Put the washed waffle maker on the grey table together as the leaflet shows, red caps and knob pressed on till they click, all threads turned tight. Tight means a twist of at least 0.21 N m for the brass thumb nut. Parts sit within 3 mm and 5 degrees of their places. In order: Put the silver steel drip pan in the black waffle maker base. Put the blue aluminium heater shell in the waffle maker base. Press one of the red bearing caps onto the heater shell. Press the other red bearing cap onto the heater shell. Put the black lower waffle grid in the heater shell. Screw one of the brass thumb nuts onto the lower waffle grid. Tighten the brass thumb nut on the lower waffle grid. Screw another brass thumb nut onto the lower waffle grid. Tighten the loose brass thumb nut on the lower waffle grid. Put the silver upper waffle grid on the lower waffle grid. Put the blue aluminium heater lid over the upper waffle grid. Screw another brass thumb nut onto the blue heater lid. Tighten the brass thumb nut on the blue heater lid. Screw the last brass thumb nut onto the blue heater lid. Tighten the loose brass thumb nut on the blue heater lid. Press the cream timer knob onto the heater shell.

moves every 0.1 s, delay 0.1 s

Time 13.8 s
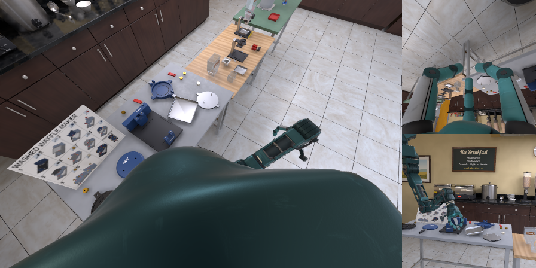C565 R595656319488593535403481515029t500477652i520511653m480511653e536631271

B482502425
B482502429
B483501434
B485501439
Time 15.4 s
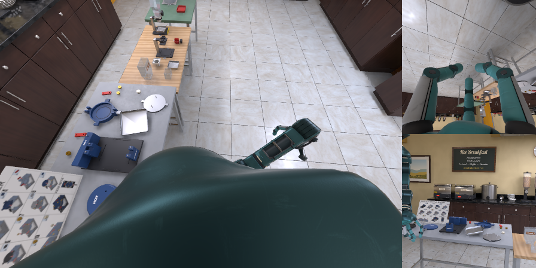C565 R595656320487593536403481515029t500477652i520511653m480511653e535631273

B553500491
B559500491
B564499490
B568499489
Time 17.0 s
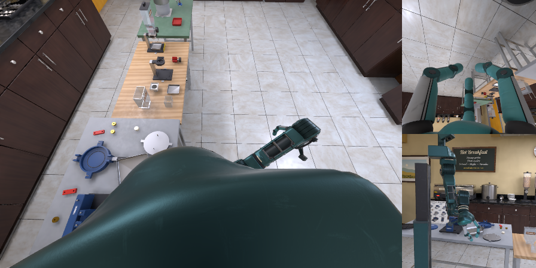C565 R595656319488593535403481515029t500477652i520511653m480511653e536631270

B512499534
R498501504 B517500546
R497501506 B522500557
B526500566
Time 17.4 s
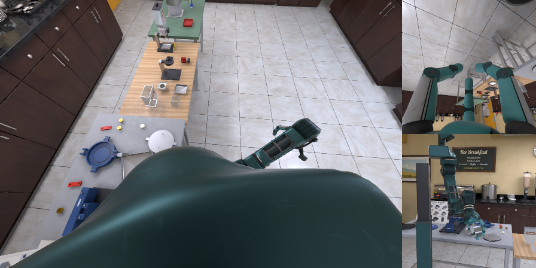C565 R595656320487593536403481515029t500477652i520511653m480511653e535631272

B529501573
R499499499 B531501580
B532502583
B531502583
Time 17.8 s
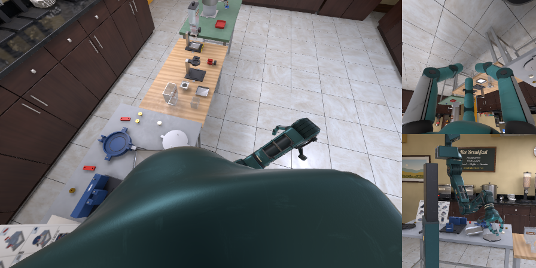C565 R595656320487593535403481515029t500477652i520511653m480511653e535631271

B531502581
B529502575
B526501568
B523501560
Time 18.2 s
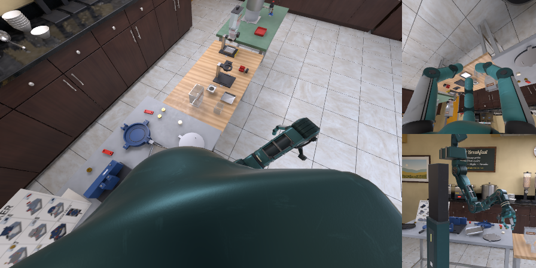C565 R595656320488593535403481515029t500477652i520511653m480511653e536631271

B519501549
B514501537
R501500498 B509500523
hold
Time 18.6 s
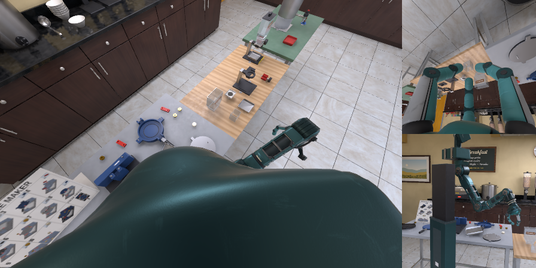C565 R595656320488593535403481515029t500477652i520511653m480511653e536631271

R502500497
hold
hold
hold
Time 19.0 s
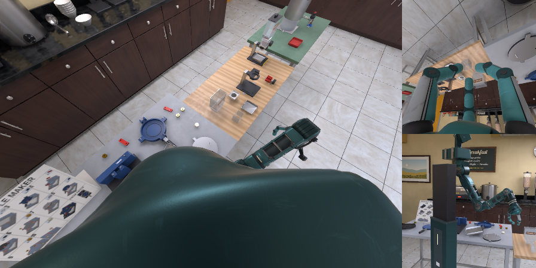C565 R595656319488593535403481515029t500477652i520511653m480511653e536631271

hold
hold
hold
hold
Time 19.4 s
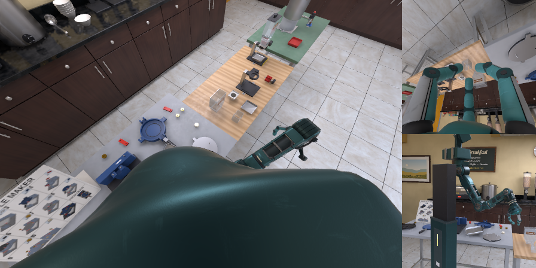C565 R595656319488593535403481515029t500477652i520511653m480511653e536631271

R490503504498499500500
R478506510496498501500
R465511516494496501500
R456513519493496501500
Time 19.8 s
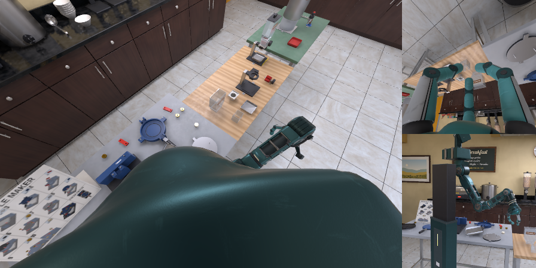C565 R591658321487594533403481514029t500477652i520511653m480511653e533632272

R450515520492495501500
R448516518492495501500
R448516515492495501500
R448516513491495502500
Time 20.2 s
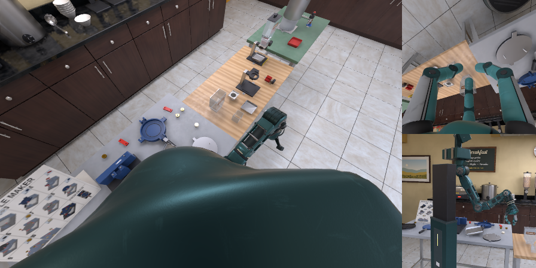C565 R571664328484596521402482510029t500477652i520511653m480511653e523636275

R447516512491495502500
R446517510492495501500
R446516508492495501500
R446516506492495501500
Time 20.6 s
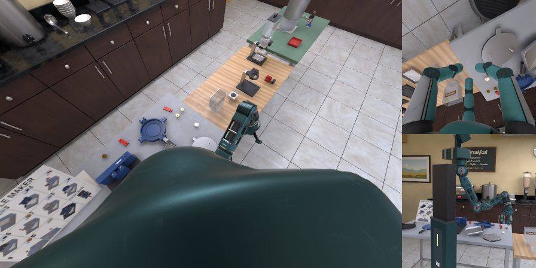C565 R548671333482598508402482505029t500477652i520511653m480511653e512638276

R446517505492495501500
R446517503493495501500
R446517502493495500500
R446518502494495500500
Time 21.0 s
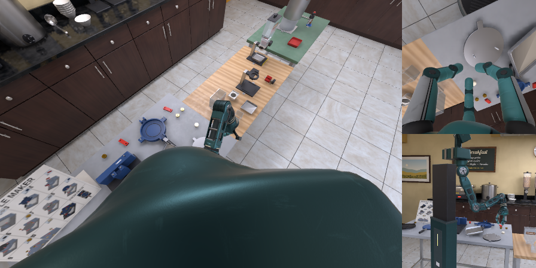C565 R525678334482598495402482500029t500477652i520511653m480511653e503640276

R446518501494495500500
R447519500494495501500
R447519499494495501500
R447519498495495501500
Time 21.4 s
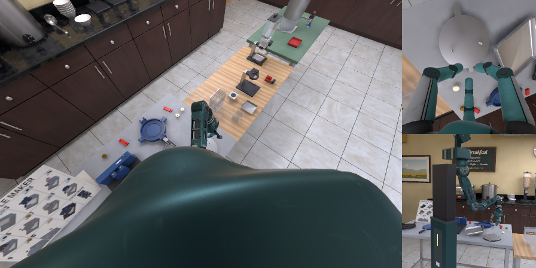C565 R502686334484597484402482494029t500477652i520511653m480511653e496640277

R448520495495496501500
R449521492494496501500
R451522489493497500500
R456522487492498500500
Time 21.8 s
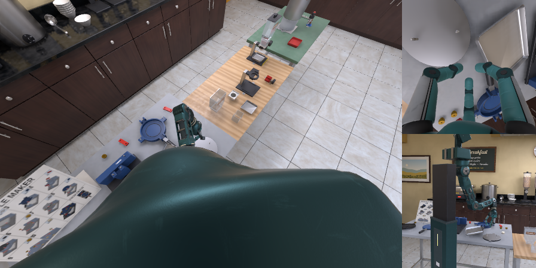C565 R480695331485596475402482489029t500477652i520511653m480511653e488638279

R469520488494499500500
R482516492496500500500
R493509496
hold
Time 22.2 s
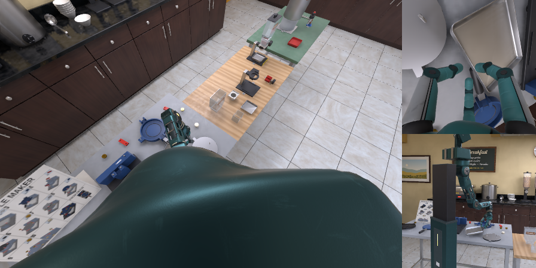C565 R466703326486593466402482489029t500478652i520511653m480511653e481636283

hold
R500500500
hold
hold
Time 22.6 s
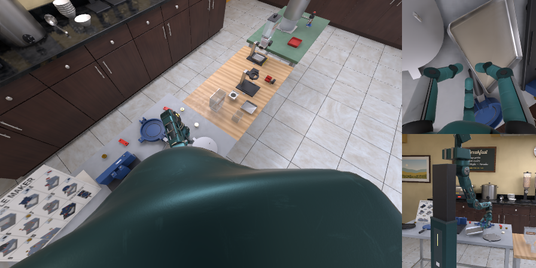C565 R465704325486593466402481490029t500478652i520511653m480511653e481636283

hold
R492500498499491500500
R483500495499481500500
R472500491500470500500
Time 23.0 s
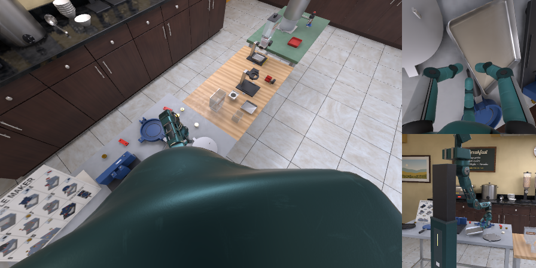C565 R463704325489593464404481481029t500477652i520511653m480511653e480635283

R464500488500462500500
R460501487500458500500
R459502486500457501500
R459501486500456501500
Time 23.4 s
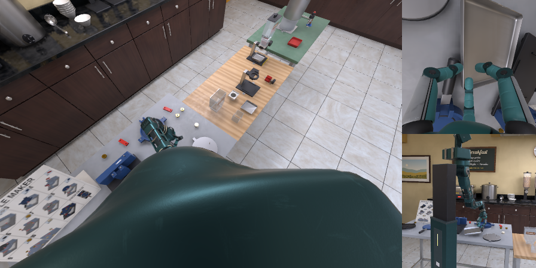C565 R449704320510592463428481433028t500478652i520511653m481511652e472635279

R460501486500456501500
R461501486500457501500
R464501487500461501500
R472501490500470501500
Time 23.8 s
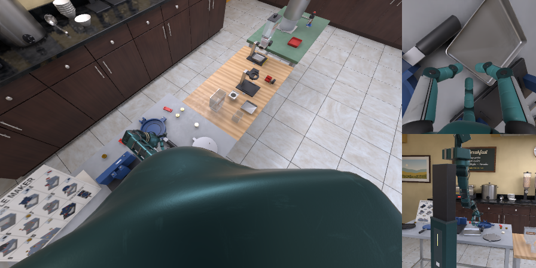C565 R433704314530592476482481403028t500477653i520511653m481511652e465635272

R481501493500479501500
R491500497500489501500
R498500499
hold
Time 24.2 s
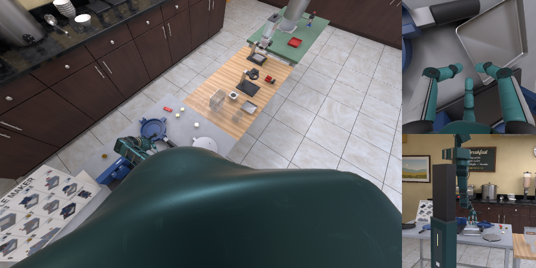C565 R426705312535593485509481402028t500477653i520511653m481511652e462635268

hold
hold
hold
hold
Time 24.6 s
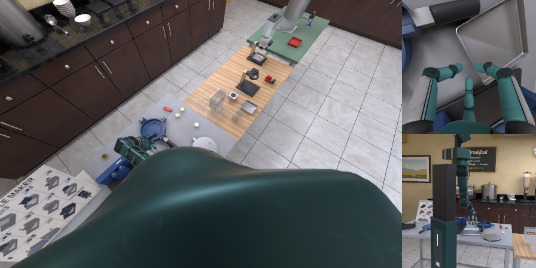C565 R426705311534593485508481402028t500477653i520511653m481511652e463635268

R503506496500501500500
R507512492501503500500
R509516490501503500500
R508517490501503500500
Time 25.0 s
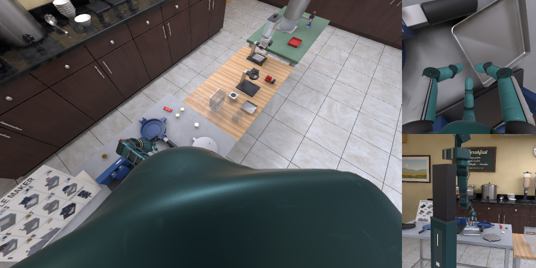C565 R428708309534593484506481402028t500477653i520511653m481511652e464636267

R505517493
R502516497
R500513500
R500510501
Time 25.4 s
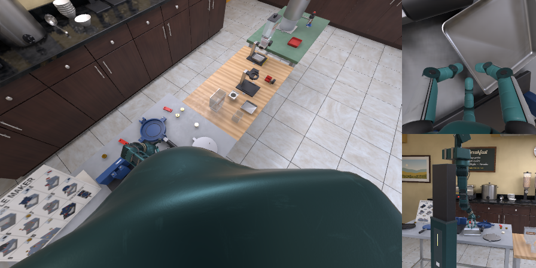C565 R430715307534593484504482402028t500477653i520511653m481511652e465637266

R500505501
R500503499
Rt500498501
Rm498501501
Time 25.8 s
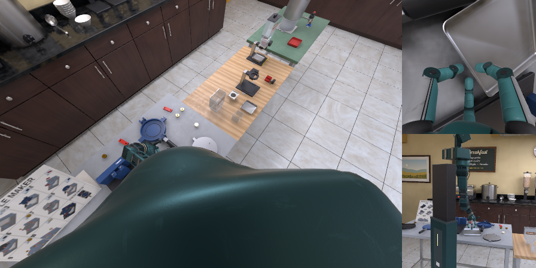C565 R429716308533593485504483402027t500479652i520511653m481511652e463636267

Rt500497501
hold
Rt500496501
Rm497502501
hold
Rt500496502
Rt500499502i497498500m500500501
Rt500502501i495497500m503499501
Rt500503501
Rt500504500i495497499m504498500
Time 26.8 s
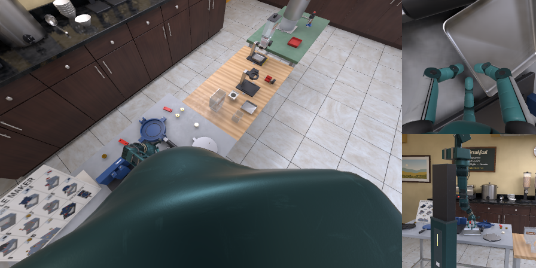C565 R429716308533593485504483402023t500480652i517510653m483510652e463636266

Rt500504500i495497499m504498500
Rt500504500m504498500
Rt500503501i500500499m504498501
Rt500503501i501500500m504498501
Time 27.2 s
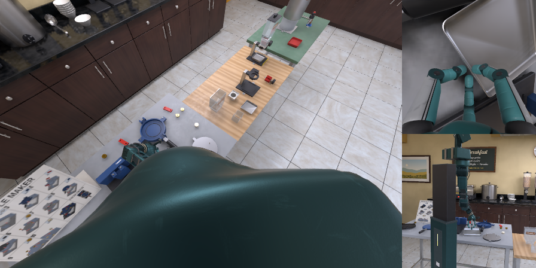C565 R430717307533593485504482402012t500486652i513508653m488507652e463636266

Rt500503501m504498500
Rt500504500m504497500
Rt500504500m505497500
Rt500504500
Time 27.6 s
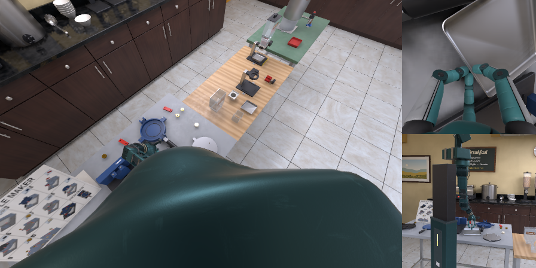C565 R430717307533593485504482402006t500491652i514508653m492505653e464636266

Rt500504500
Rt500506496i491495495m509495494
Rt500518488i475486484m524486481
Rt500528478i464479469m536479464
Rt500528479i464479468m536479463
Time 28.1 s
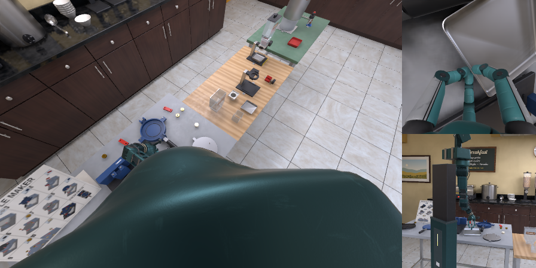C565 R430717307533593484504482402002t500494651i513507652m494504653e464636266

Ri464479468
Rt500527479i464479466m538478460
hold
hold
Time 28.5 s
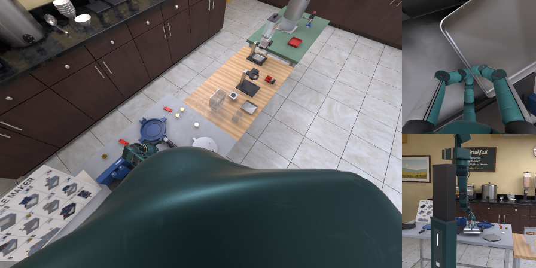C565 R430717307533593484504482402000t500496650i510506651m494503652e464636266

R501492500
R500482499499499499500
R494471491499494499500t500524482i467481471m535480465
R487464480500489499500t500527479i465480466m538478460
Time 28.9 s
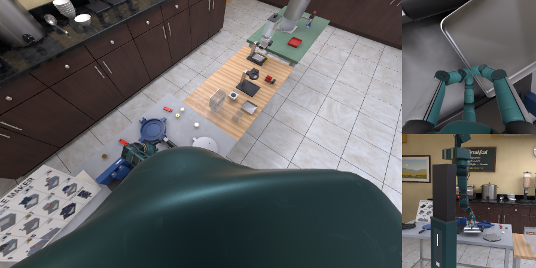C565 R430714307533593484504482402000t500496650i510506651m494503652e466637265

R480464468500483499500
R476468461499478499500
R474473456499475499500
R473476455499475499500
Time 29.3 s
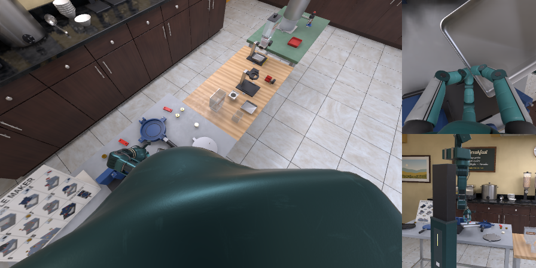C565 R423699295536593493527482405000t500496650i510506651m494503652e468640258

R473480454499474499500
R472482454499474499500
R472483453499474499500
R472484452499473500500
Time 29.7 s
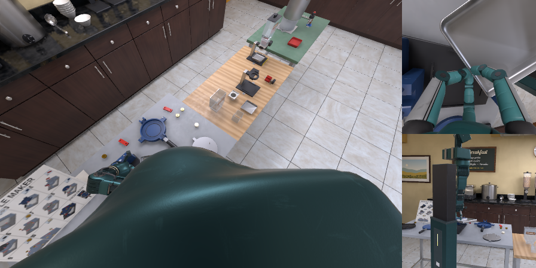C565 R411690276536593507561482422000t500496650i510506651m494503652e467640250

R472487452500473500500
R472489452500473500500
R472491453499473499500
R473494455499475499500
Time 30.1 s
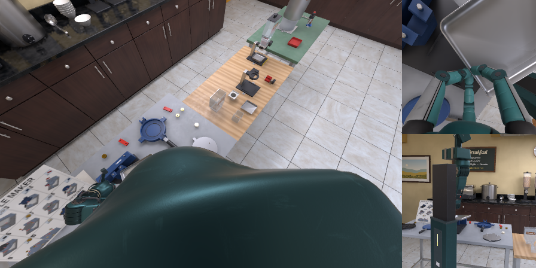C565 R400685256530593521586483452000t500496650i510506651m494503652e462638243

R479502465500480500500
R487512476500487500500
R494526488500493500500i465480467
R499536497
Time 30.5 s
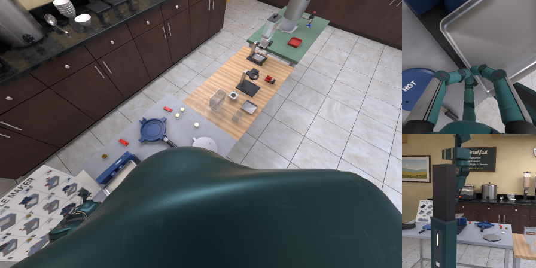C565 R391686241523593528596482480000t500496650i510506651m494503652e458636237

R501534501500500500500
R501525501
R500513500
hold
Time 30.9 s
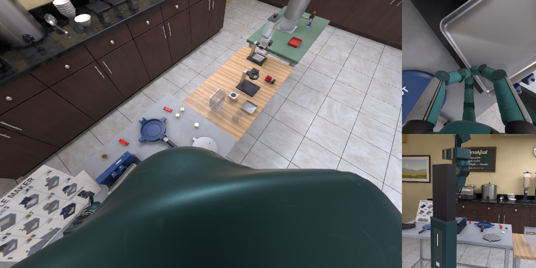C565 R390699239523593528597482482000t500496650i510506651m494503652e458636236

hold
R501499500
hold
hold
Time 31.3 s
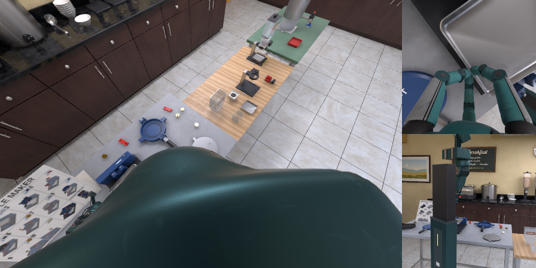C565 R390701240522593528597482482000t500496650i510506651m494503652e458636236

R500499500501500499500
hold
hold
R501503500499500501500
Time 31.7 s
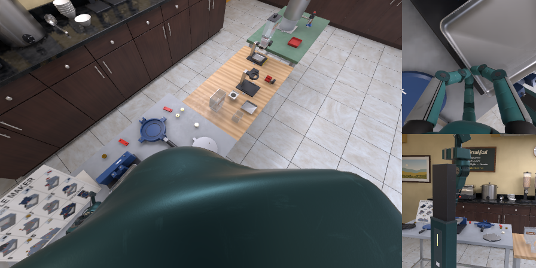C565 R390701240523593528597482482000t500496650i510506651m494503652e458636236

R503508500497501503500
R505511500495501505500
R504510500494501507500
R503511500495500505500
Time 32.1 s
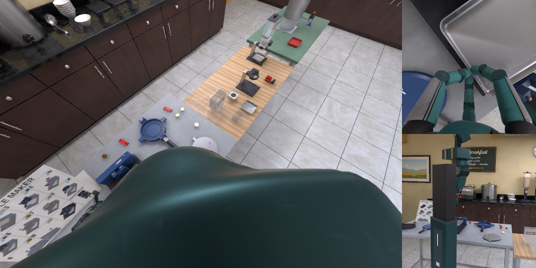C565 R391704239519595524597485482000t500496650i510506651m494503652e461637238

R502511500497500503500
R501507500
hold
hold
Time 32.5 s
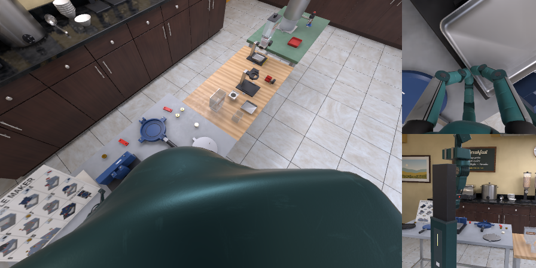C565 R392708239513597518598490482000t500496650i510506651m494503652e465639239

hold
hold
R500499500
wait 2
R498501503500500499500
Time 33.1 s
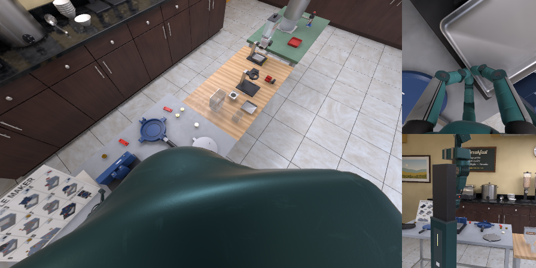C565 R392708239513597518598490482000t500496650i510506651m494503652e465639239

R496503506500500498500
R497505505
R498506502
hold
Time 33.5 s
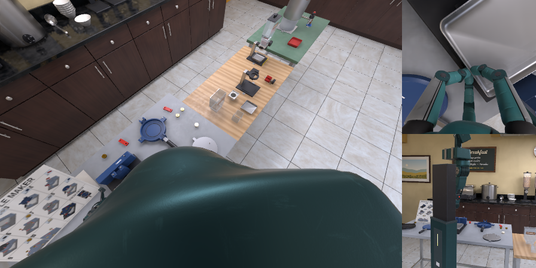C565 R391710241515597517598488482000t500496650i510506651m494503652e463638240

R501502500
hold
hold
hold
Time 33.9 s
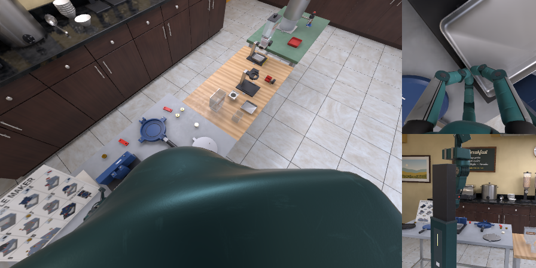C565 R390710241514597517598489482000t500496650i510506651m494503652e462638240

hold
hold
R500499500
hold
hold
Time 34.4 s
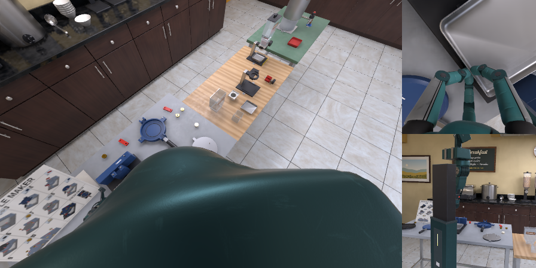C565 R390710241515597517598488482000t500496650i510506651m494503652e462638240

hold
R501502500500500500500t500522484i469482472m534481467
R501503500t500489504i500500499m503498497
Rt500439507i549528505m457525507
R502501500t500398487i575543492m411551486
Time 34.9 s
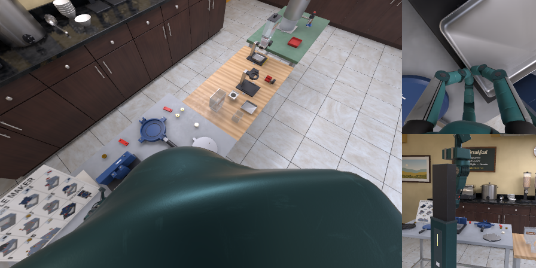C565 R390710241514598517598489482000t500495650i511506651m494503652e462638240

R502492501t500405482i575544486m407554478
R503482501t500446476i550529478m429541468
R499473500t500486490i522513486m477513483
R500476500t500492494m498501498
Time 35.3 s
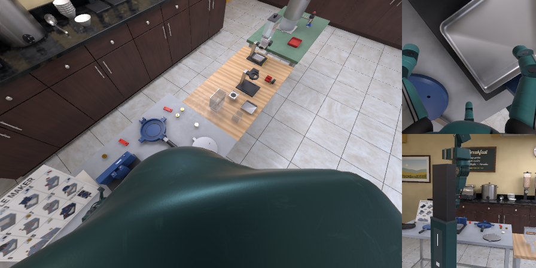C565 R391706241515597517598488482148t500400642i586550644m406554639e464639240

R501485500m503498502
Rt500494495m503498502
Rt500499498
hold
